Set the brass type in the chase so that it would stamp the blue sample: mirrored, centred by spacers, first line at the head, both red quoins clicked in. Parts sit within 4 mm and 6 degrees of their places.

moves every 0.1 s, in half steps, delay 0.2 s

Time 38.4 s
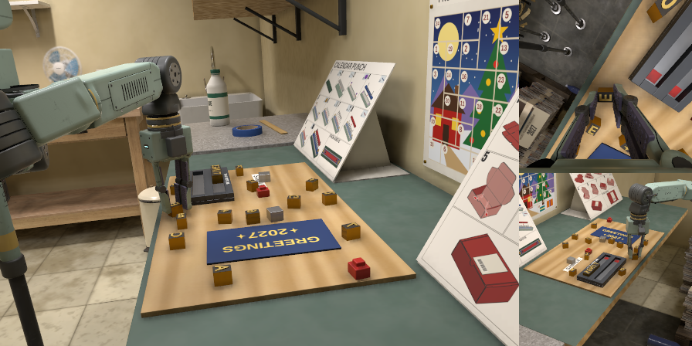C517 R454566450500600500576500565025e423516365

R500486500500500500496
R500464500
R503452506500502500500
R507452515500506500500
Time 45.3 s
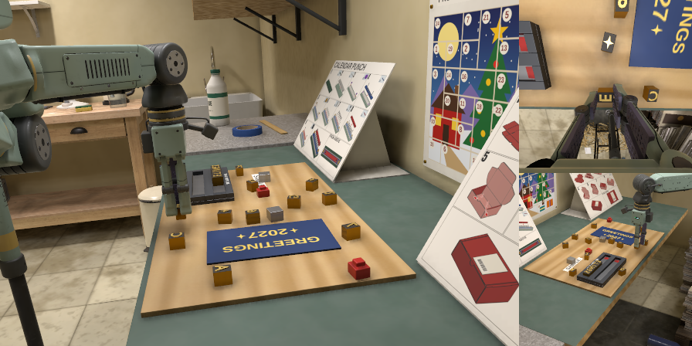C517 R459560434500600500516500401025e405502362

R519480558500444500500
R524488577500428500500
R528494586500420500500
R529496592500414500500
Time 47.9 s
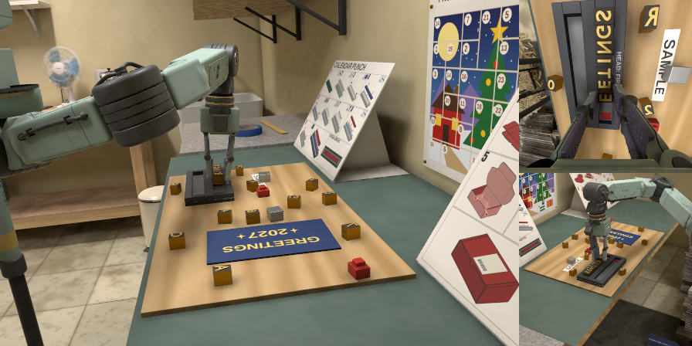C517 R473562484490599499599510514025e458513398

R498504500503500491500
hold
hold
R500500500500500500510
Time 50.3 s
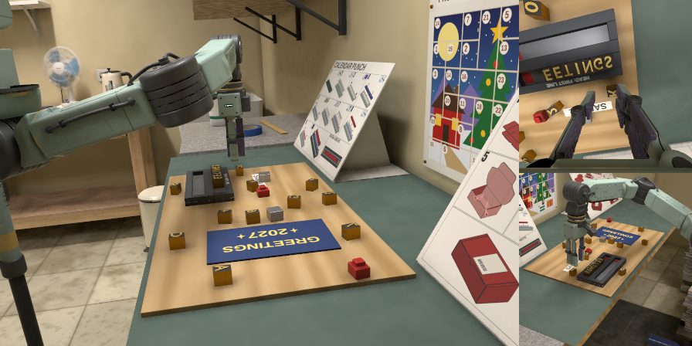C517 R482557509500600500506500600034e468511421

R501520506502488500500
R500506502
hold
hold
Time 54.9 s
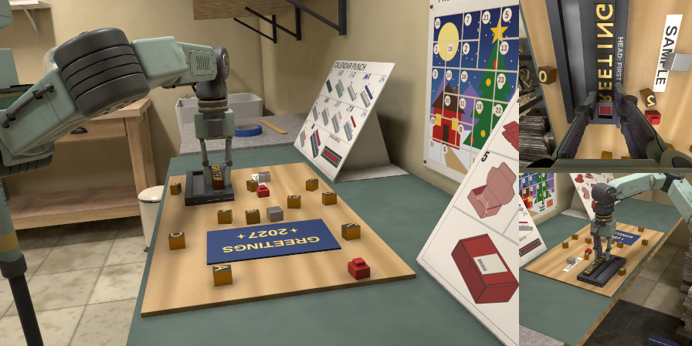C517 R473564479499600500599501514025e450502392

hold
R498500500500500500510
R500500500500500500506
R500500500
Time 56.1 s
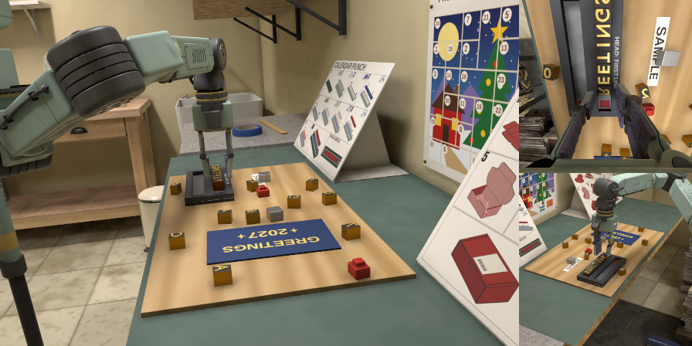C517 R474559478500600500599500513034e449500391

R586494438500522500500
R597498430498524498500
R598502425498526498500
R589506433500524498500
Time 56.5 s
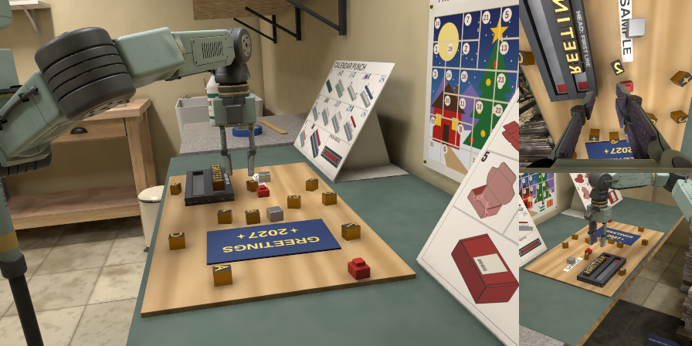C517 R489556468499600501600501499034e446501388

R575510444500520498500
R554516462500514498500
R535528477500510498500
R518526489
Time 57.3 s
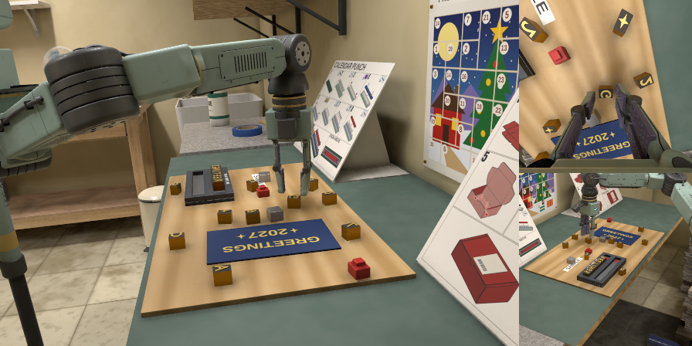C517 R513561450500600500597500478034e448506387

R500512502
R502524500500498500500
R502526500
R500518500500500500488
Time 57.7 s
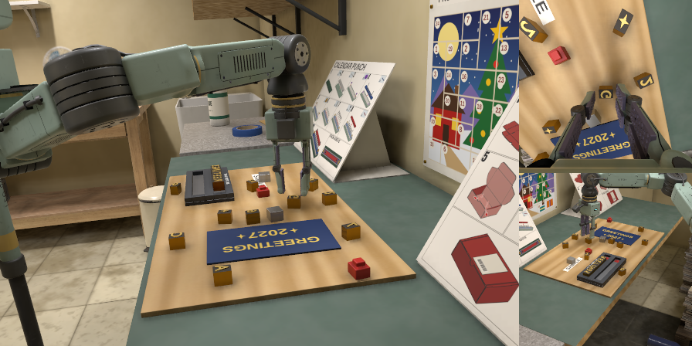C517 R513562450500600500597500478034e448506387

hold
R500502500
hold
R500496500
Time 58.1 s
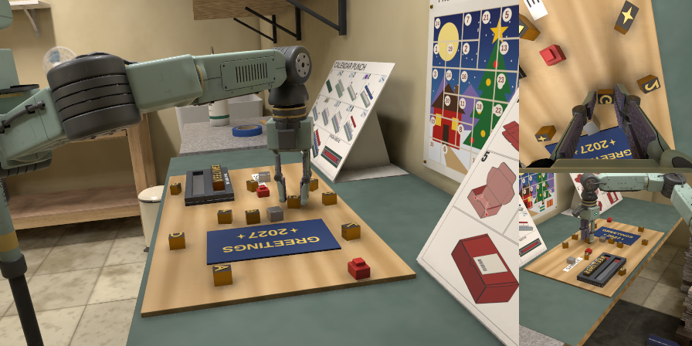C517 R513566450500600500598500478028e448508387

R500478500
R500456500500502500496
R494450503500510500500
R487458506500520502500
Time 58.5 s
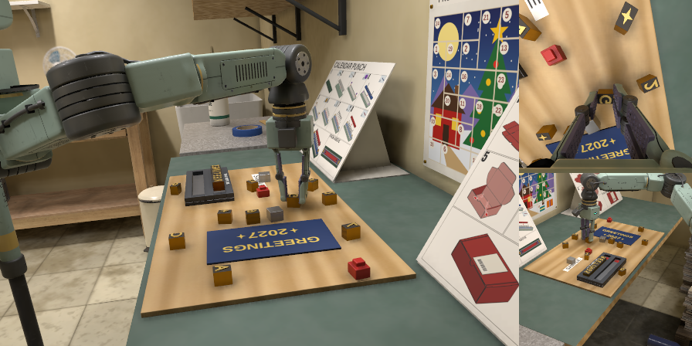C517 R513565450500600500598500478025e448507387

R480470512498540500500
R471484518498560500500
R461490521500578500500e489488494
R454492525502590500500e490496492
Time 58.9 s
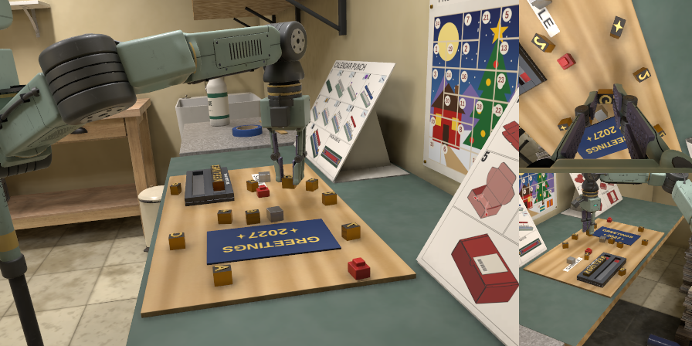C517 R511555451500600500592500462025e447502388

R454496525500594502500e492502491
R452496527500594502500e495500495
R452498527500594500500e497504494
R452498527500596500500e495500495
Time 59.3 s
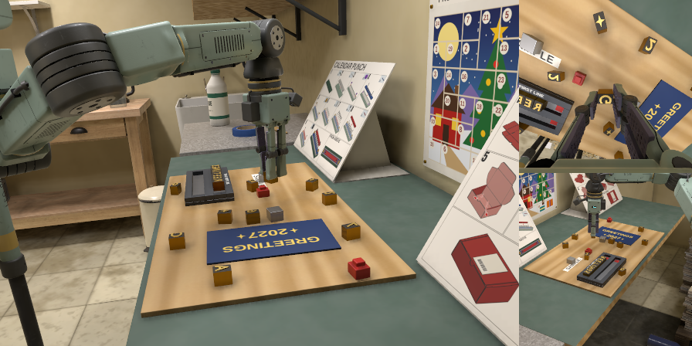C517 R501554456500600500551500414025e444500387

R454500527502596502500e494492499
R452500527500598502500e498498498
R452502525500598500500e504510497
R454504527500594500500e502504498
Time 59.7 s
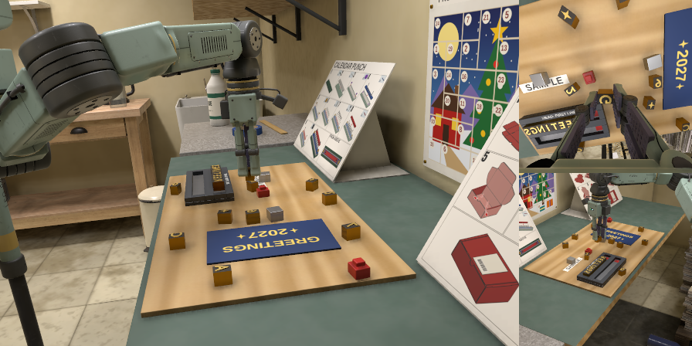C517 R491554462500600500483500401025e443499386

R454504527504594497500e497502496
R454504527505594495500e495502495
R461506521507580493500e487488494
R472506515504562491500e484474499
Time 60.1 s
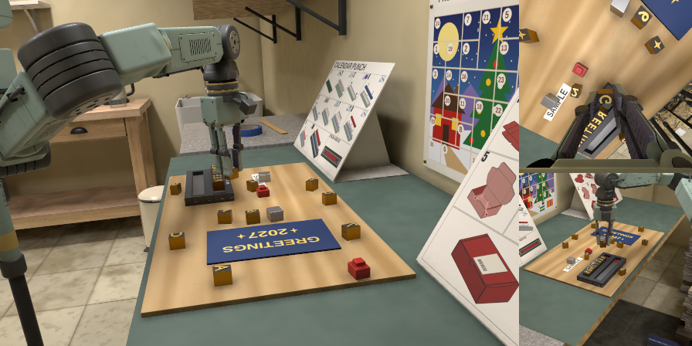C517 R481554468502600500422502437025e443500385

R480506512504544489500
R487508508502528489500
R493520507501512496500
R498528511
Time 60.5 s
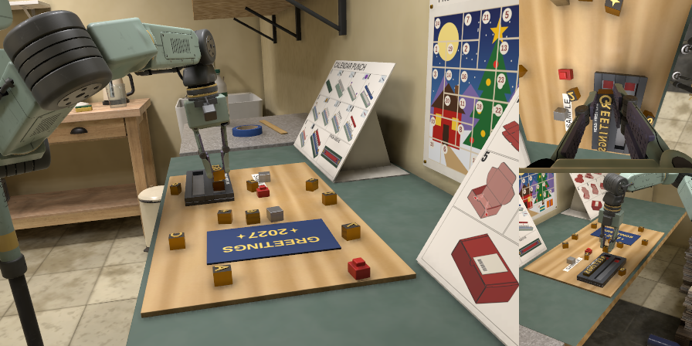C517 R474556472510600502402510481025e440496385

R499522508
hold
hold
hold
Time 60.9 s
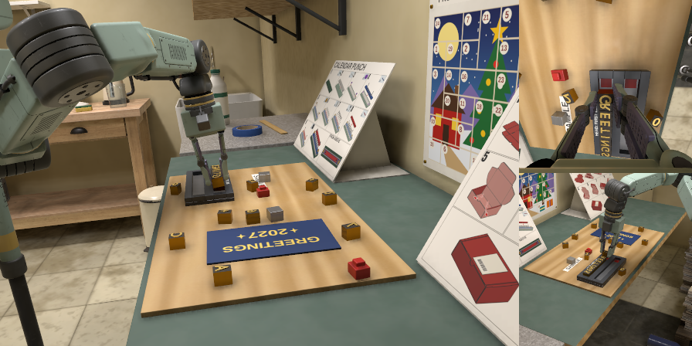C517 R473560473512599502402512487025e441496386

hold
R501502504
R499504508
R499506508
R499508504
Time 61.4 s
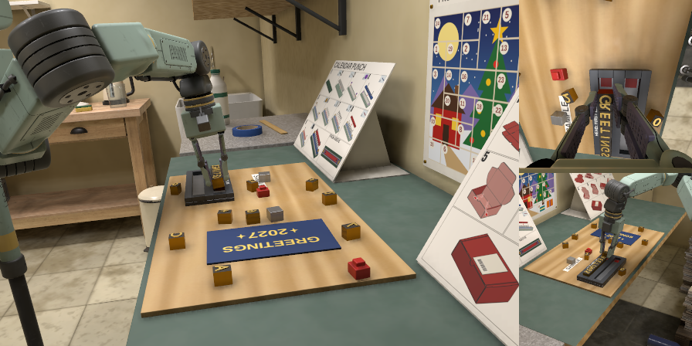C517 R473561474512599502402512486025e441496386

R498510502499500504500
R500510502498500513500
R502510502499500516500
R502510500499500516500
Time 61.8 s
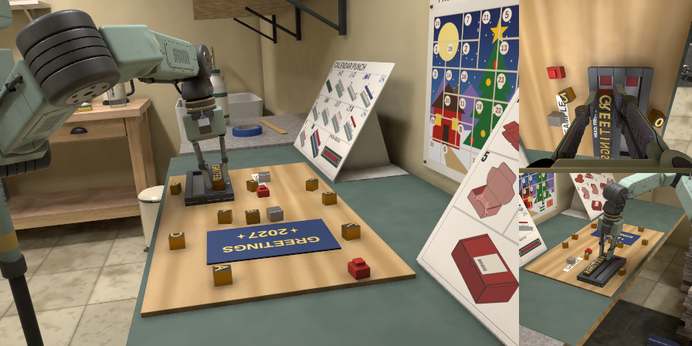C517 R473563475510600501401510486025e443496387

R502506500
R500502500499500504500
hold
R500500500500500500500
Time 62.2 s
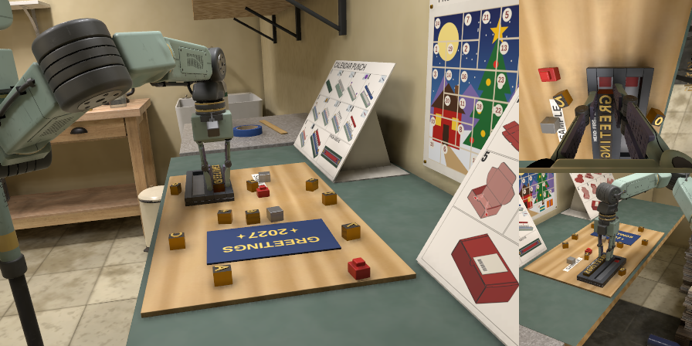C517 R473564475500600500401500486025e446498389

R500500500500500500510
R500500500500500500506
hold
R500500500
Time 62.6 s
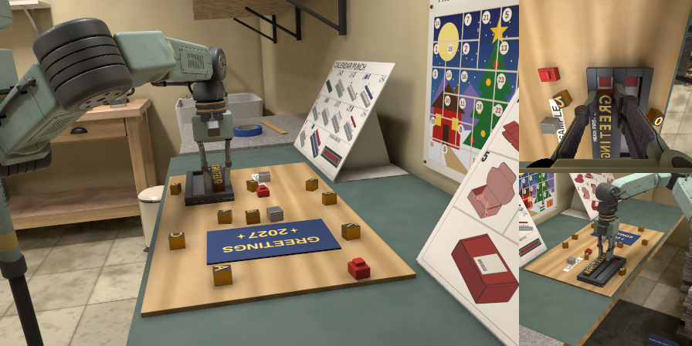C517 R473564475500600500401500486028e446498389

hold
R500486500
R500470500500500500503
R507466505500492500500
R512472510500480500500
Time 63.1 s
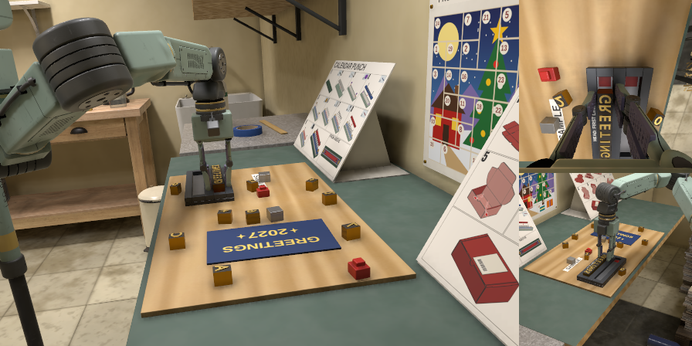C517 R473563475500600500401500486031e446498389

R524484520500458500500
R538490532500436500500e540528531
R550494542500418500500e551536544
R560496548500404500500e554540553
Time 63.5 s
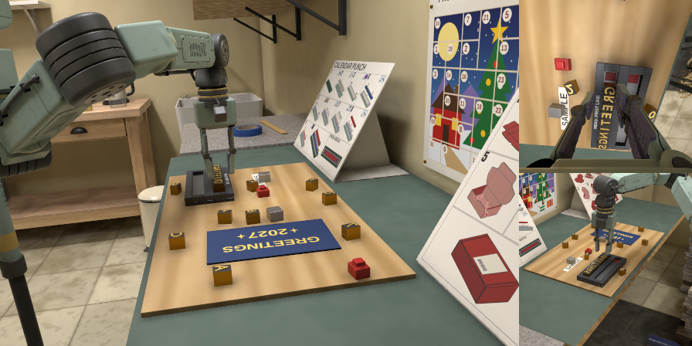C517 R475558477500600500403500475034e447497392

R562500550500396498500
R562504552500392498500
R555506547500406500500
R543508537502426500500
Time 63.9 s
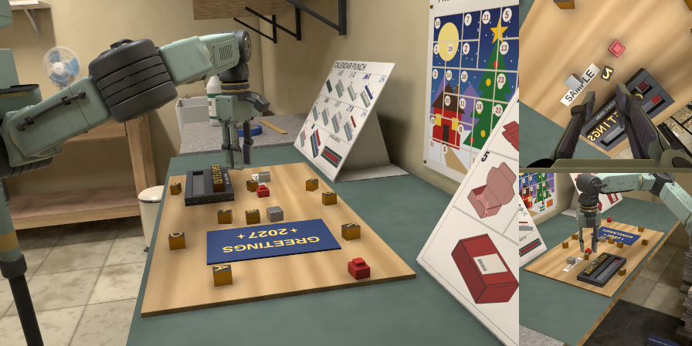C517 R488556487500600500445500417034e459505403

R531518525502448498500
R519526515502468498500
R510522508500484498500
R504508501500494498500
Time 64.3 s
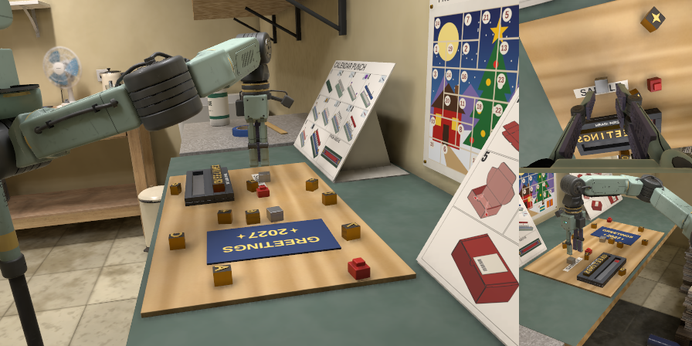C517 R497558495499600500495500400034e465511413

R500500500
hold
R500502500
R500510500500498500500
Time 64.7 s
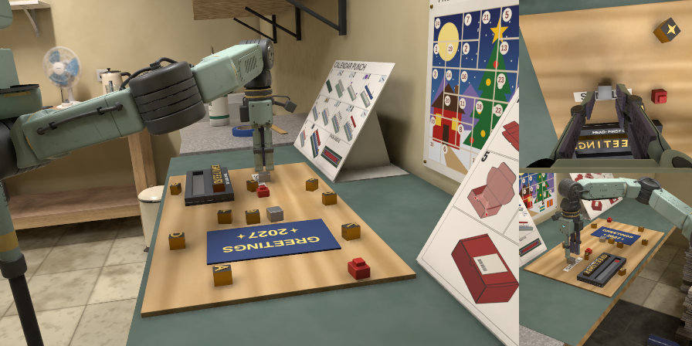C517 R499561497500600500507500400034e465512413

R500522500500496500500
R500524500500496500500
R500520500500498500488
R500512500
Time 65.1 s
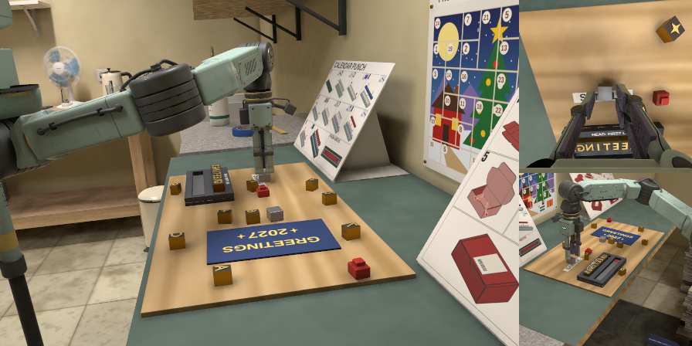C517 R499564497500600500508500400034e466513413

hold
hold
R498498500
R498482500
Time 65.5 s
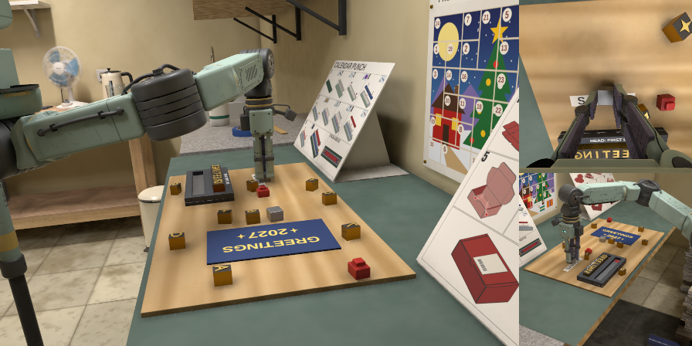C517 R499566497500600500509500400025e466515413

R500460500500498500496
R494450501500492500500
R485454505500482500500
R469466508500464500500
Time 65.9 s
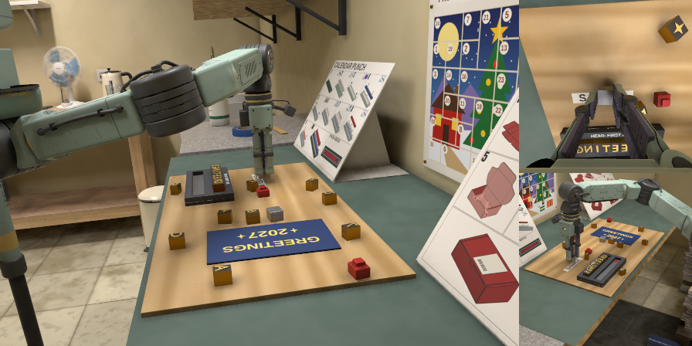C517 R499562497500600500509500400025e466513413

R453480513500448500500
R438488515500430500500
R428492519500416502500e496488499
R424498520500412502500e496486503
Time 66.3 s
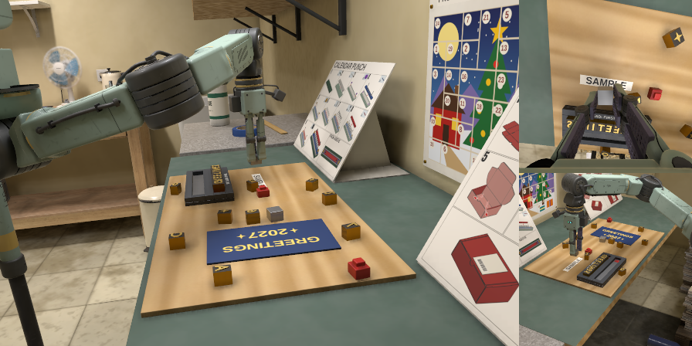C517 R492555498501600500534500406025e465510413

R422500520500412502500e503502508
R424502520501412504500e508514511
R424504520501412508500e504498511
R432506516502422512500e506504513
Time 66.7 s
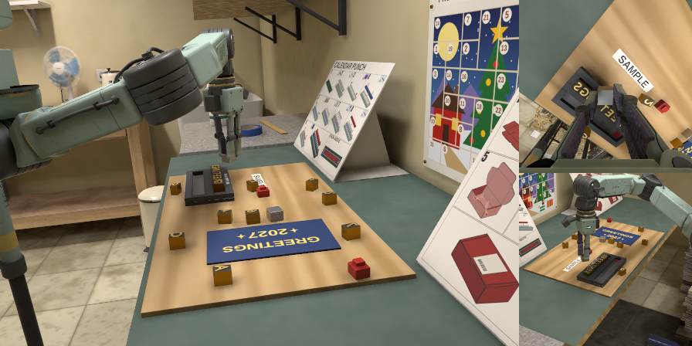C517 R476554502500600500584500446025e465508414

R445506512502438512500e509514517
R461510509500456512500
R477510506500474512500
R489518508499486508500
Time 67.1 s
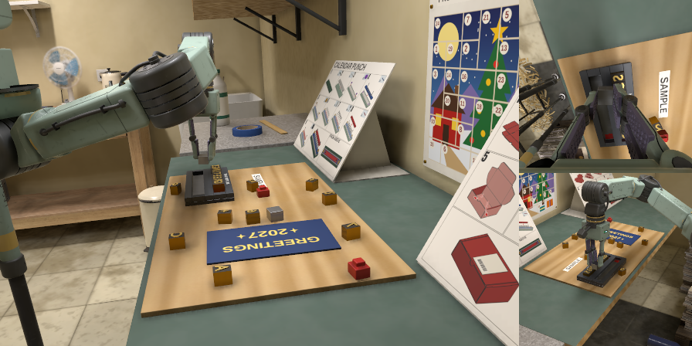C517 R461555506494600500600506501025e466510417

R496528511
R499524508
hold
R500500500
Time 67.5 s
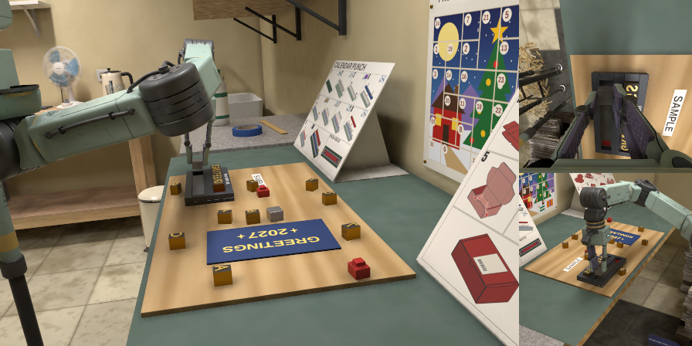C517 R458559507488599498598512514025e468514420

hold
hold
R500502500
R500504502
R501508504
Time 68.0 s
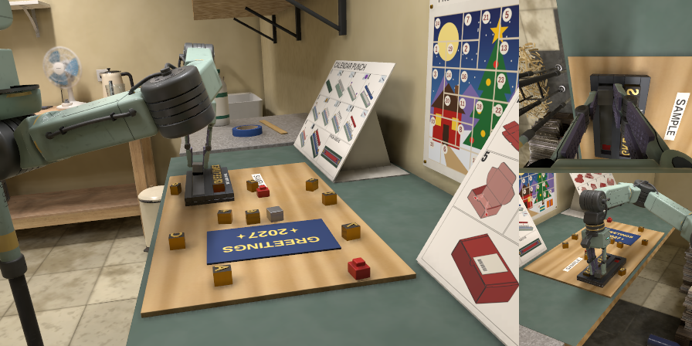C517 R458560508488599498598512514025e468514420

R501510504
R498510502501502496500
R498510500502500487500
R496510501503500483500
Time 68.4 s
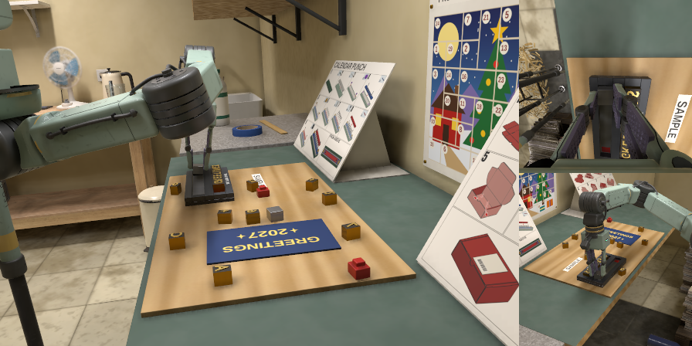C517 R458562508488599498598512514025e468515420

R496508501501500486500
R498506500503500491500
hold
hold
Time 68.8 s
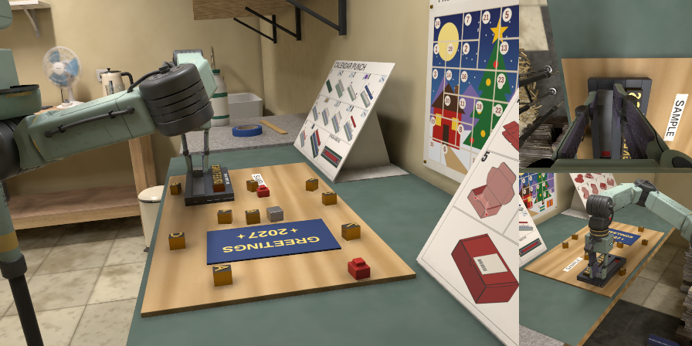C517 R457564508498600500599502514025e468513419

R500500500500500500510
R500500500500500500506
hold
hold
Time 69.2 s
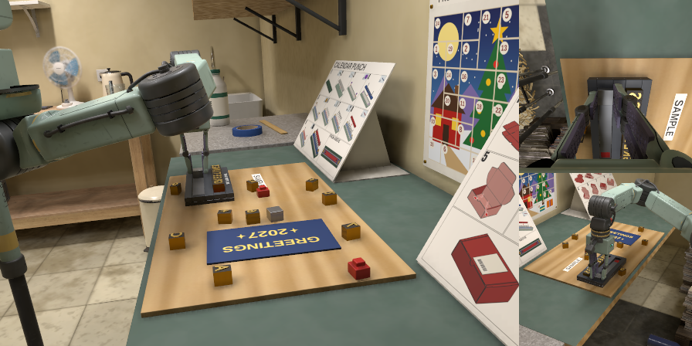C517 R457564508500600500599500514025e468513419

hold
R500486500
R500470500500500498503
R502466489500502498500
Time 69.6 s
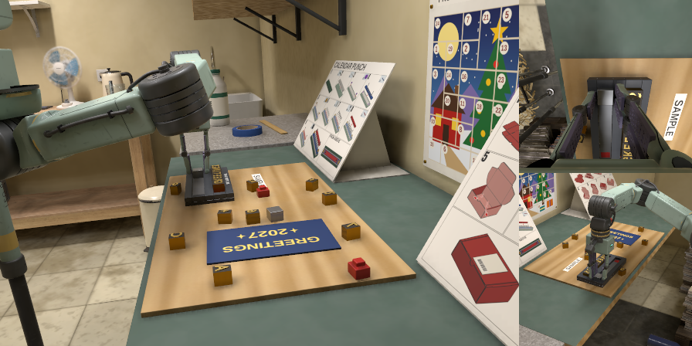C517 R457564508500600500599500514031e468513419

R506472477
R514478455500504502500
R522484431498506500500
R528488408498508500500e455490411
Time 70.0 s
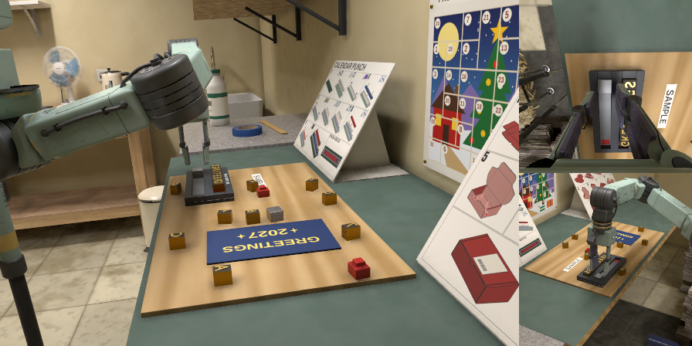C517 R458557505500600501599500513034e466510417

R531490393500510500500e436480396
R534492386500510500500
R534494382500510500500e425502402
R534500384498510500500e417490411
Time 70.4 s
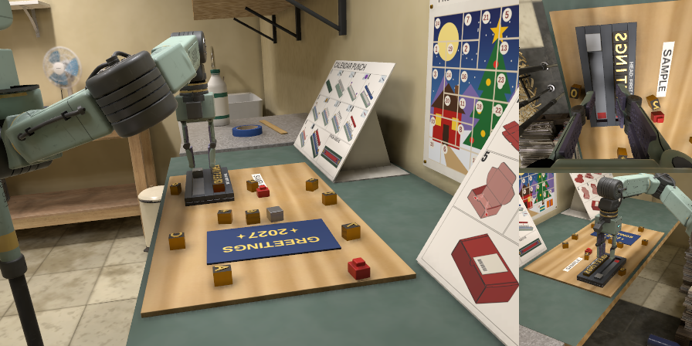C517 R465555484500600501600500506034e457509398

R534502384498510500500e419496423
R535506382498510500500e424516430
R535510382498510500500e420500441
R530514399498508500500e427486456
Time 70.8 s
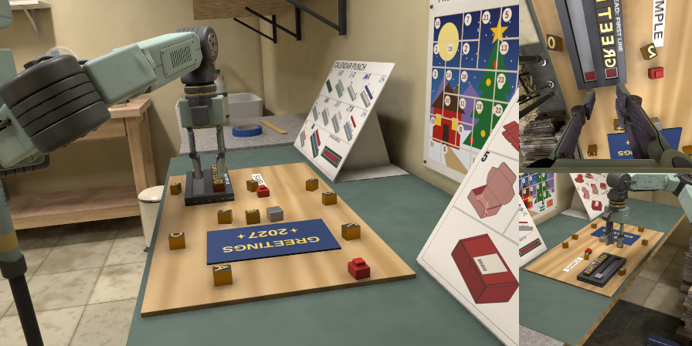C517 R472555459500600501600500499034e440509378

R524512420500506500500
R517520446500504500500
R510530466498504500500
R505524485
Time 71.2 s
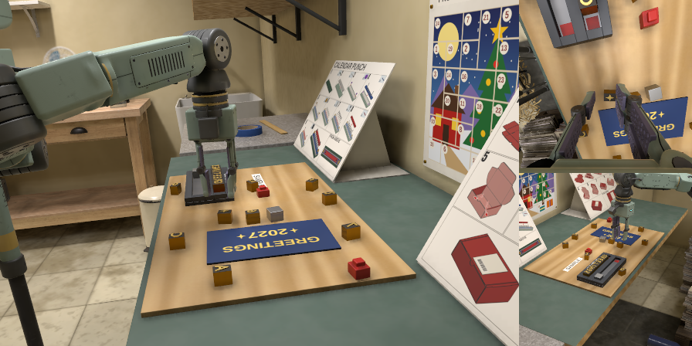C517 R478557439500600501600500493034e425509368

hold
R500500500500500498500
hold
R500502500
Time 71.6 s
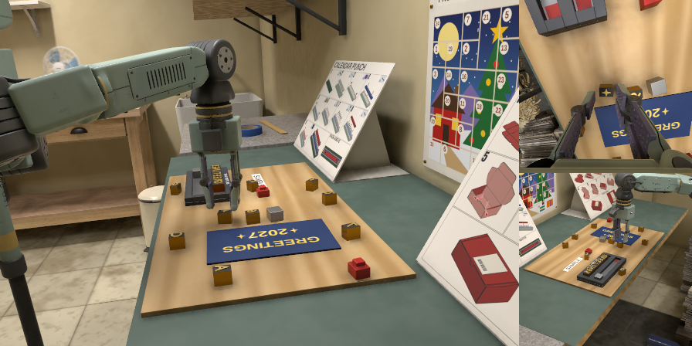C517 R480561436499600500600501492034e423512366

R502510502
R502522502
R502524500
R500520500500500500488
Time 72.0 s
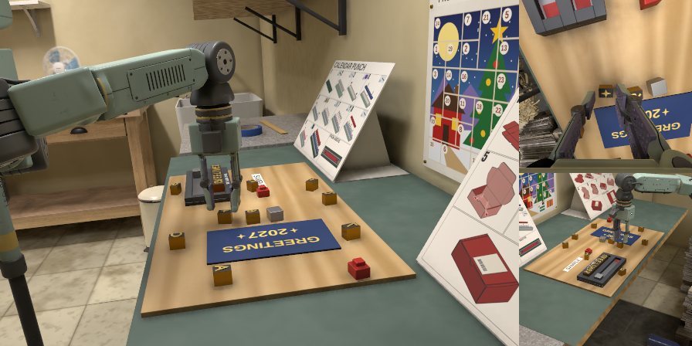C517 R480563436500600500600500492034e423512366

R500510500
R500504500
hold
hold
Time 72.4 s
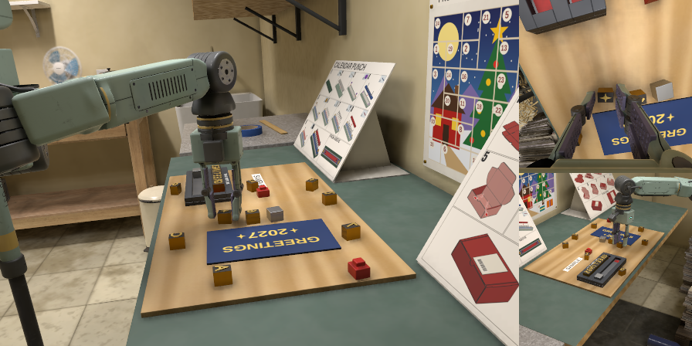C517 R480566436500600500600500492034e423514366

hold
hold
hold
R500498500
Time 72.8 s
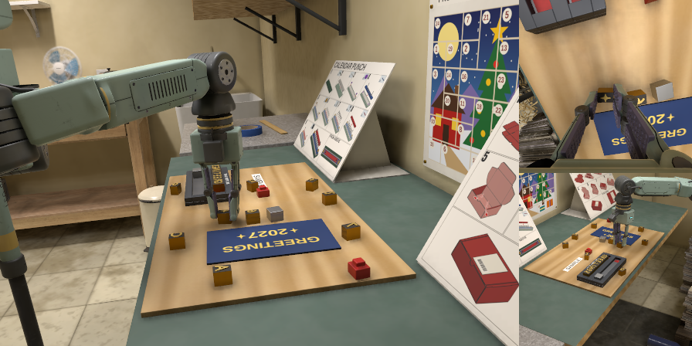C517 R480566436500600500600500492025e423514366

R500480500500500500496
R500458500
R496450511500498500500
R492456526
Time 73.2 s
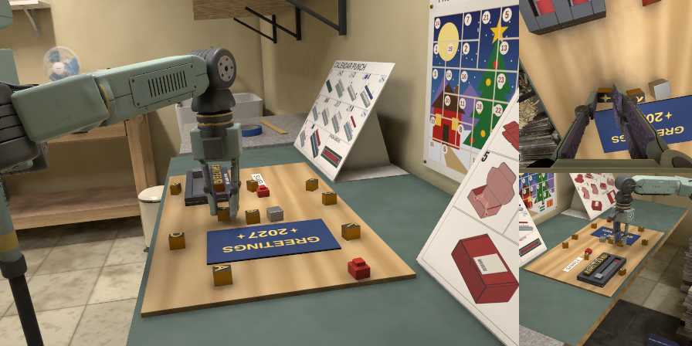C517 R480565436500600500600500492025e423514366

R487466549500496500500
R477474573500492500500
R469482599500490500500
R466488614500488502500
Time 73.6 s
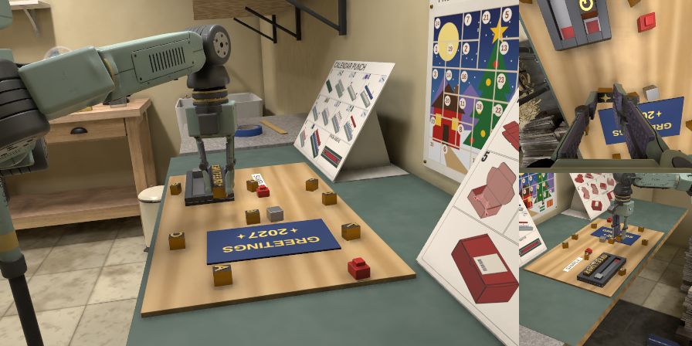C517 R477555444500600500600500494025e426508369

R462494625500488502500
R462500625500488500500
R460504627503488504500
R462506625501488508500
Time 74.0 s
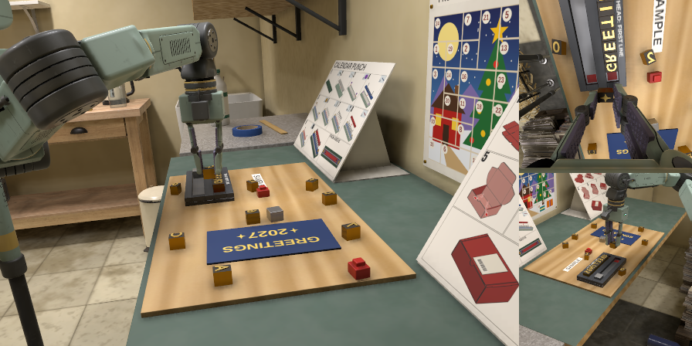C517 R470553468500600499600500503025e439501381

R467510610502490510500e572512595
R473512588500492510500e563532580
R480514560500494512500e545534557
R488512537500496512500
